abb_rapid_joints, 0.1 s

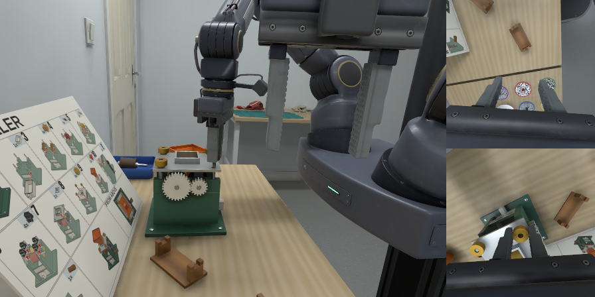R joints -4 46 34 105 -50 59 -91, 410 -21 170, 0 0 -100, 37 93 0, 25. L joints 36 5 27 107 -24 67 -105, 374 331 292, 0 0 -100, -96 27 0, 60. Torso joints 529. Base. Camera 490 553 345, -16 -95 -27, -99 15 6
T_ROB_R: MoveAbsJ [-3.7,46.0,33.8,104.9,-49.8,58.6,-91.2], vmax, fine, tool0;
T_ROB_R: g_MoveTo 24.8;
T_ROB_L: MoveAbsJ [35.9,5.4,27.3,107.3,-24.3,66.8,-105.0], vmax, fine, tool0;
T_ROB_L: g_MoveTo 59.5;
Set_torso [528.9];
Set_base [0.0,0.0,0.0];

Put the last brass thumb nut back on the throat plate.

T_ROB_R: MoveAbsJ [-3.8,46.6,33.3,105.0,-50.4,58.0,-90.8], vmax, fine, tool0;
T_ROB_R: g_MoveTo 11.8;
